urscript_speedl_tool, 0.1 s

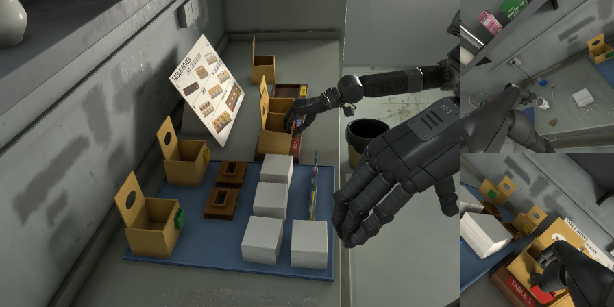R 134 713 1164, -44 90 5, -90 -44 -4, 1, tips 16 39 124, 21 56 126, 4 53 124, -13 49 121, -27 52 110. L 149 319 337, 0 100 0, 99 0 10, 96, tips 15 12 123, 21 -106 124, 4 -106 125, -13 -107 122, -28 -104 102. Base. Camera 793, -5 56 83, 100 9 0

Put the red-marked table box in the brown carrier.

speedl(in_tool([-0.010, 0.024, 0.015, 0.34, 0.07, 0.01]), a=5) # right
rq_move(255) # right
set_thumb([0.000, 0.000, 0.000]) # right
set_index([0.000, 0.000, 0.000]) # right
set_middle([0.000, 0.000, 0.000]) # right
set_ring([0.000, 0.000, 0.000]) # right
set_little([0.000, 0.000, 0.000]) # right
speedl(in_tool([0.000, 0.000, 0.000, 0.00, 0.00, 0.00]), a=5) # left
rq_move(0) # left
set_thumb([0.000, 0.000, 0.000]) # left
set_index([0.000, 0.000, 0.000]) # left
set_middle([0.000, 0.000, 0.000]) # left
set_ring([0.000, 0.000, 0.000]) # left
set_little([0.000, 0.000, 0.000]) # left
set_base([0.000, 0.000, 0.00])
